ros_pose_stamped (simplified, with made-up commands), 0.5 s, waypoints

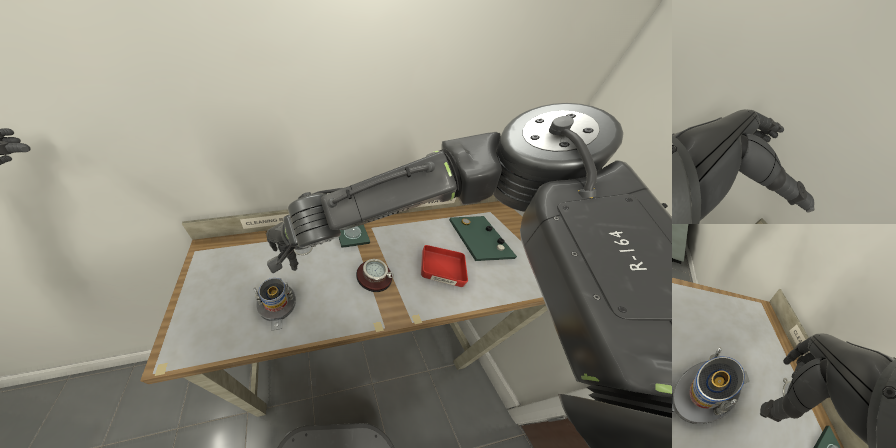R 454 106 114, 4 3 -100, 72 69 5, 39, tips 13 5 105, 13 76 105, 5 37 63, -9 33 56, -18 32 50. L 500 502 366, 79 -58 -22, -58 -81 3, 81, tips 13 10 103, 18 -89 104, 3 -90 105, -11 -90 102, -24 -88 86. Base. Camera 136 1 519, 72 -3 -69, -3 -100 0
right_pose: {position: {x: 0.4543, y: 0.1062, z: 0.1140}, orientation: {x: 0.392, y: 0.919, z: 0.021, w: 0.011}}
right_gripper: {position: 0.0393}
right_thumb: {thumb_x: 0.0129, thumb_y: 0.0045, thumb_z: 0.1046}
right_index: {index_x: 0.0126, index_y: 0.0761, index_z: 0.1051}
right_middle: {middle_x: 0.0053, middle_y: 0.0367, middle_z: 0.0626}
right_ring: {ring_x: -0.0085, ring_y: 0.0334, ring_z: 0.0558}
right_little: {little_x: -0.0180, little_y: 0.0324, little_z: 0.0505}
left_pose: {position: {x: 0.5000, y: 0.5023, z: 0.3663}, orientation: {x: 0.747, y: -0.230, z: 0.590, w: 0.205}}
left_gripper: {position: 0.0806}
left_thumb: {thumb_x: 0.0127, thumb_y: 0.0103, thumb_z: 0.1033}
left_index: {index_x: 0.0177, index_y: -0.0890, index_z: 0.1043}
left_middle: {middle_x: 0.0034, middle_y: -0.0895, middle_z: 0.1053}
left_ring: {ring_x: -0.0105, ring_y: -0.0901, ring_z: 0.1021}
left_little: {little_x: -0.0236, little_y: -0.0879, little_z: 0.0857}
base: {forward: 0.0000, left: 0.0000, turn_left: 0.000}

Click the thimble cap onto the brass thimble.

right_pose: {position: {x: 0.4976, y: -0.0154, z: 0.1348}, orientation: {x: 0.460, y: 0.869, z: 0.143, w: 0.110}}
right_gripper: {position: 0.0226}
right_thumb: {thumb_x: 0.0129, thumb_y: 0.0151, thumb_z: 0.1046}
right_index: {index_x: 0.0126, index_y: 0.0627, index_z: 0.1052}
right_middle: {middle_x: 0.0053, middle_y: 0.0367, middle_z: 0.0625}
right_ring: {ring_x: -0.0088, ring_y: 0.0331, ring_z: 0.0561}
right_little: {little_x: -0.0177, little_y: 0.0325, little_z: 0.0505}
left_pose: {position: {x: 0.4998, y: 0.5012, z: 0.3665}, orientation: {x: 0.747, y: -0.230, z: 0.589, w: 0.204}}
